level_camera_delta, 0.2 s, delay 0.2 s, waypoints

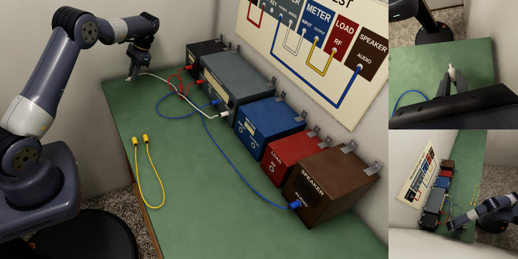R -233 653 929, -34 90 -26, -60 1 80, 16. Base. Camera 730, 3 72 70, 100 -4 0

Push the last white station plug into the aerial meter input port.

R550480450500559500484 B500500500
